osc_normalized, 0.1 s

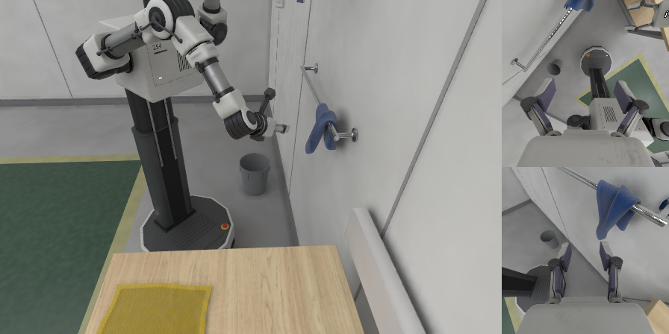R 604 39 1194, -10 88 -46, 99 10 -1, 50. L 497 208 1504, 0 0 -100, 0 -100 0, 96. Camera 1106 -645 1699, -52 58 -63, 74 67 0

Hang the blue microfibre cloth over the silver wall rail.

done
